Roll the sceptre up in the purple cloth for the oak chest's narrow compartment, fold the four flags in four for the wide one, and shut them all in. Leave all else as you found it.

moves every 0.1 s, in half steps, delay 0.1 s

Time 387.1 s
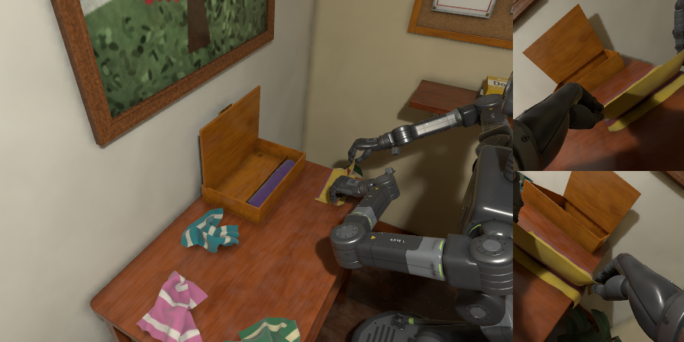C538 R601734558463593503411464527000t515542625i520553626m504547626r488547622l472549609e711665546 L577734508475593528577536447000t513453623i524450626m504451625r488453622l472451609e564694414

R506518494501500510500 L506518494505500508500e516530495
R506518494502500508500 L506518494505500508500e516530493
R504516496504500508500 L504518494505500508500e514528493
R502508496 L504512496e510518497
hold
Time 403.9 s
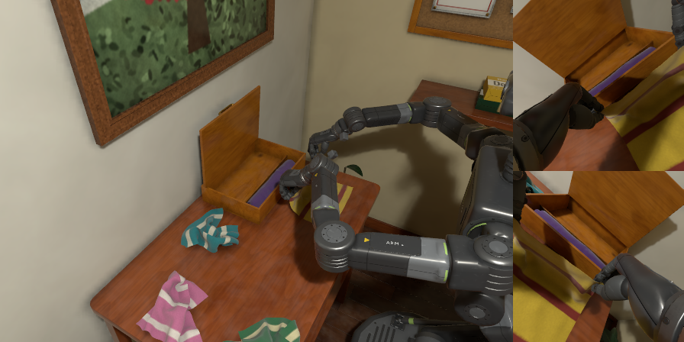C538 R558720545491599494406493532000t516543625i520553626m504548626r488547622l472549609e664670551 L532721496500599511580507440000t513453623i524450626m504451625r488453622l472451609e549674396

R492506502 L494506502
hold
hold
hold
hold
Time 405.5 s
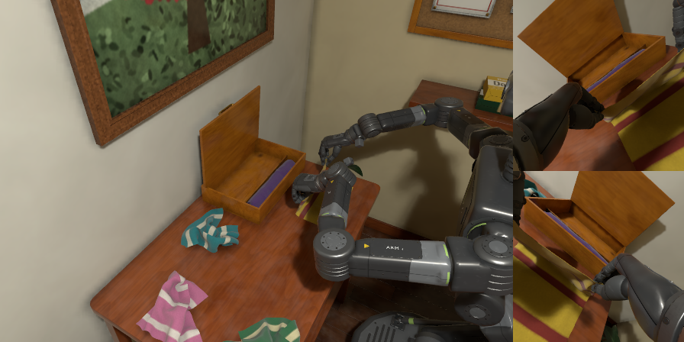C538 R570720540482598497407484532000t516543625i520553626m504548626r488547622l472549609e678671552 L543720491492598517579516441000t513453623i524450626m504451625r488453622l472451609e548675390

R535524480504500508500 L535522478505500508500
R533526480503500510500 L533526478505500508500
R531526482503500512500 L531530480507500508500
R531530480505500512500 L531532482507500510500
R529530482505500512500 L531532484507500512500e506526496
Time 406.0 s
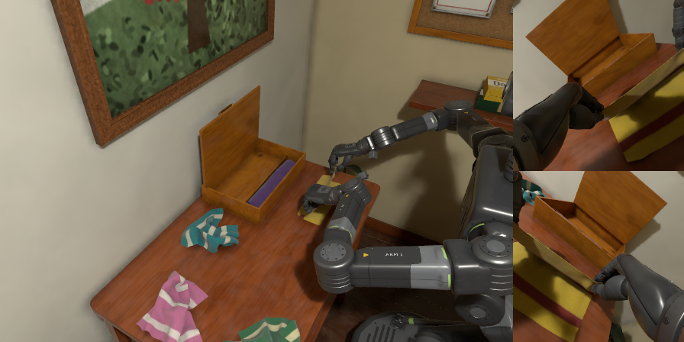C538 R578727535473596500409475532000t516543625i520553626m504548626r488547622l472549609e688673551 L552727486485596522578525442000t513453623i524450626m504451625r488453622l472451609e549683387

R529532484505500512500 L527532484509500511500
R527536486505500512500 L525536484509500511500
R523536485505498514500e518510493 L521536485507500510500
R517530489503500512500e514510495 L519530489507500510500
R513520491502500508500 L512520493506500506500
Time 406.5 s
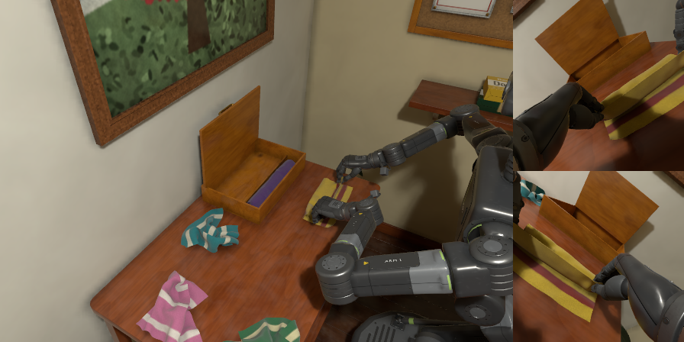C538 R585736532462592504412462530000t516543625i520553626m504547626r488547622l472549609e695677549 L559737483475592529574537445000t513453623i524450626m504451625r488453622l472451609e551691385

R506510494 L508512495
hold
hold
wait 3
L500496498
hold
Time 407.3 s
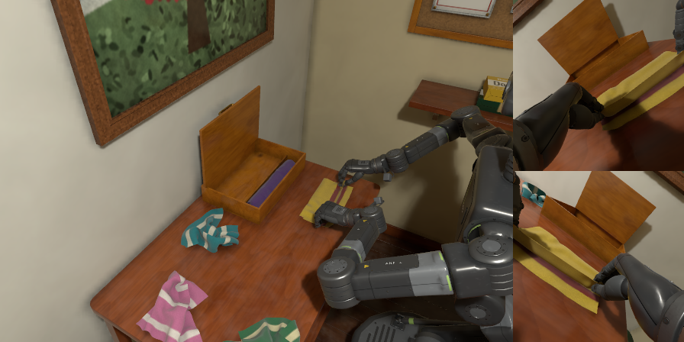C538 R586739531459591505414459530000t516543625i520553626m504547626r488547622l472549609e696678549 L560740482473591531573541446000t513453623i524450626m504451625r488453622l472451609e552694385

hold
hold
Rt502520492i500487495m500495497r500502500l500501501 Lt504485493i496511495m501504497r500498500l500499500
Rt501507496i501497498m500504499r499508500l498507501 Lt503498498i498501499m500496499r500492500l499493501
Rt500492499i501510500m500510498r500515500l499515501 Lt502512501i498490500m500487500r500485500l499487501
Rt499486500i499512500m500515500r500518501l500516500 Lt502518501i499487499r500482501l499484501
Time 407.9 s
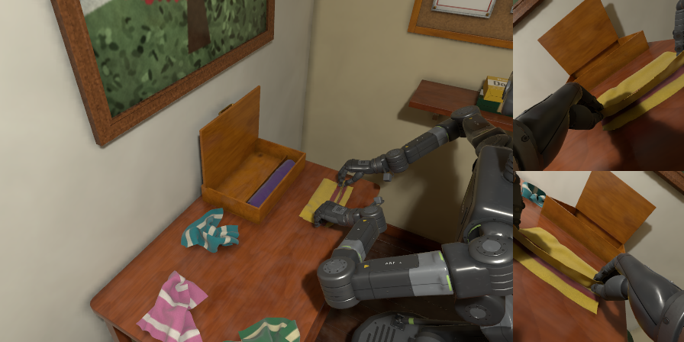C538 R586739531459591505414459530000t516543624i522554626m504549625r487551622l471553610e696678549 L560739482473591531573541446000t513453622i522448626m504448625r488449621l472447610e552694385

Rt499484500i499512499m500515500r501511500l501511500 Lt503521502i498486499m500491500r500489500l501490499
Rt499490501i499506500r500505500l501505499 Lt501512501m500494500r500495500l501494499
Rt500497500i500501499m500504500 Lt500504500i500497500l501497499
Ri500499500 Lt500499500r500499500
Rt500501500m500499500 L500496498
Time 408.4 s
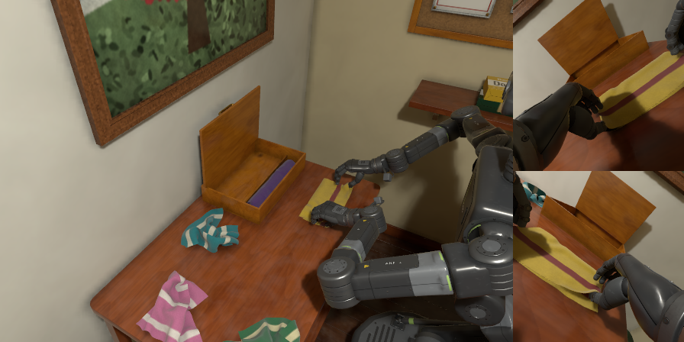C538 R586739531459591505414459530022t515528624i521565625m504566625r487565622l472567609e696678549 L560739482473591531573541446022t515473624i521434625m504436625r487435622l473433609e552694385

R500496496 Li500501500
R502494496 L500496498
L502496498
L502494498
R500496498
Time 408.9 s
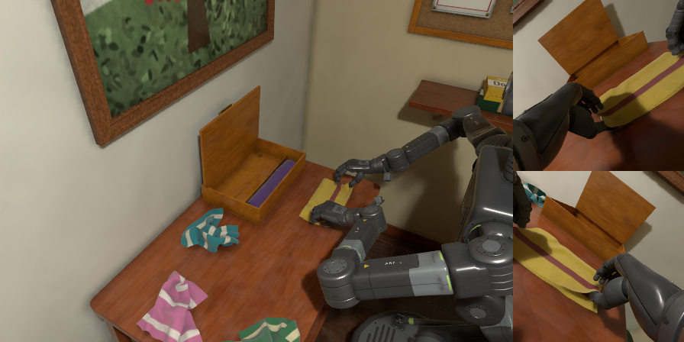C538 R587739531459591505414459530021t515529624i521565625m504565625r487565622l472567609e697678549 L561739482473591531573541446021t515471624i521435625m504435625r487435622l473433609e552694385

hold
R500496498
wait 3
R506496494 L506498494
R513496491 L513496491
R521494487 L521494487
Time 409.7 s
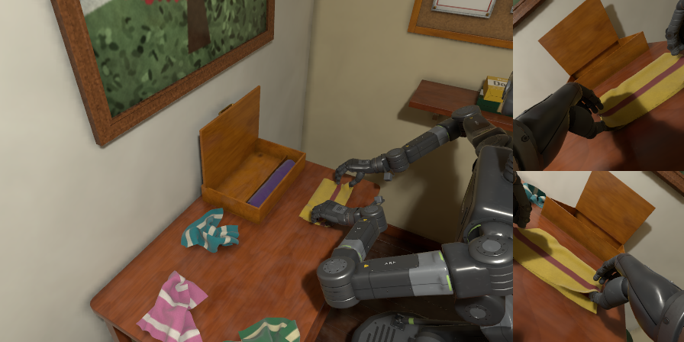C538 R587738531459591505414459530021t515529624i521565625m504565625r487565622l472567609e697678549 L561739482473591531573541446021t515471624i521435625m504435625r487435622l473433609e552694385

R525490486 L525490486e500498502
R523482485500500498500 L523482485498500498500
R519474489498500494500 L517474489496500496500
R512470493498500492500 L513470491496500496500
R508470493498500492500 L510468493496500494500
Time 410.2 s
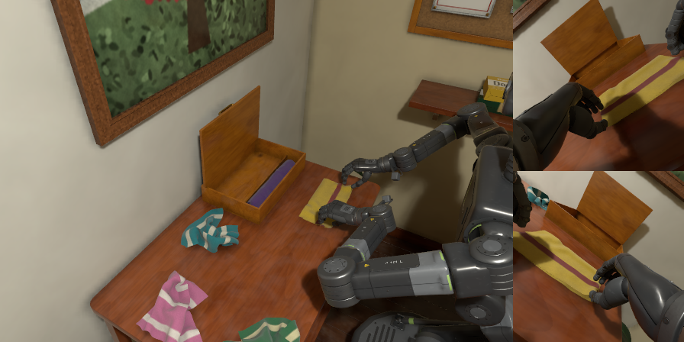C538 R593735528460592504413461530021t515529624i521564625m504565625r487565622l472567609e701674548 L566735479474592530574539445021t515471624i521435625m504435625r487435622l473433609e552693385

R506474494498500494500 L506474494496502494500
R504480494498500496500 L504482496
R502488496 L502490496498500500500
hold
hold
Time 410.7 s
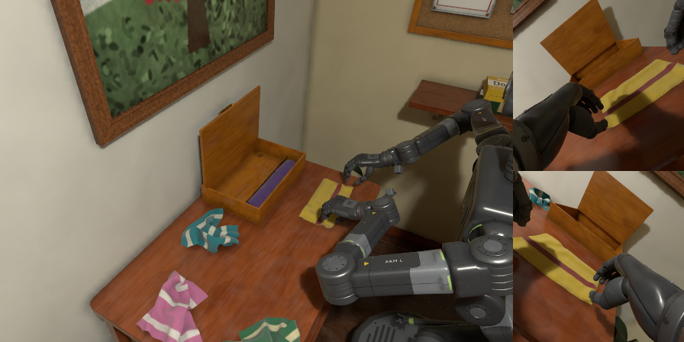C538 R594730527465594503411466531021t515529624i521564625m504565625r487565622l472567609e702671548 L568730478477593528575535444021t515471624i521435625m504435625r487435622l473433609e551690385

hold
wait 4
R494496498500492496500t500494500i500506500m500506500r500506500l501506500 L491488491498498498500t500507500i500494500m500493500r500494500l500493500
R490492495500484494500t500489500i500512500m500511500r500511500l501512500 L479478485496494496500t500508500i500492500m500492500r500492500l500492500e490478493
R484486493503478490500r500511500 L468468474492490496500
R481482491503472488500 L460462467490488495500
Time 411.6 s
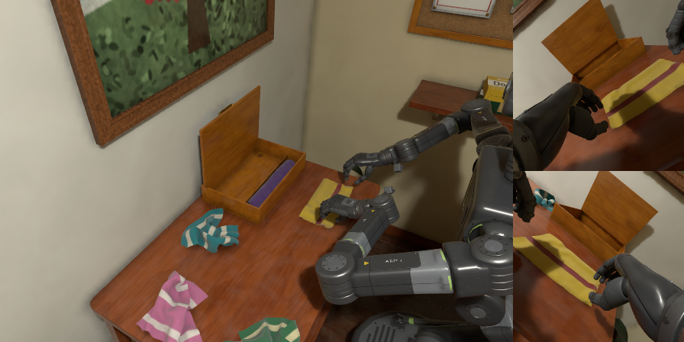C538 R593729526467594501409468526031t515524624i521570625m504570625r487570622l473572609e702671549 L566728476478594526576533445030t515476624i521431625m504430625r487430622l473428609e550688384

R477480489503466486500 L454454465488486495500
R475482488503466488500m500501500 L452454465488486495500
R477486489503468488500 L454458465488486495500e487462477
R477488487503468486500 L452460465490486495500e489462475
R479492485503466488500 L452466463492492496500
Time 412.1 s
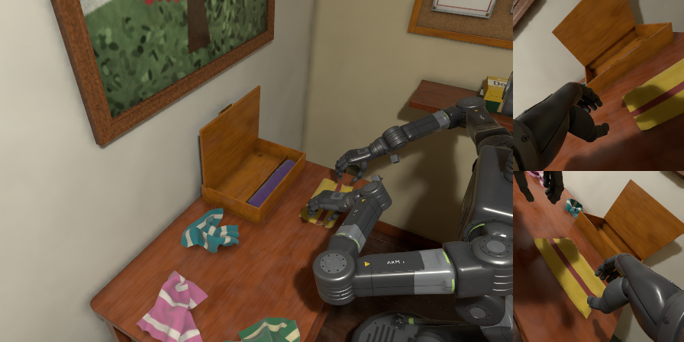C538 R588725524478597496402478498044t515518624i521576625m504576625r487577622l473579609e695670551 L555718467480597514584524452036t515479624i521427625m504427625r487427622l473425609e547680379

R479496485504464492500 L450476461494496496500
R481500485504464494500 L448484461498498496500
R481502483504466496500 L448486461498500496500
R479506481504464496500e458500503 L448486461498500496500
R479508481506464496500 L448486463498500496500
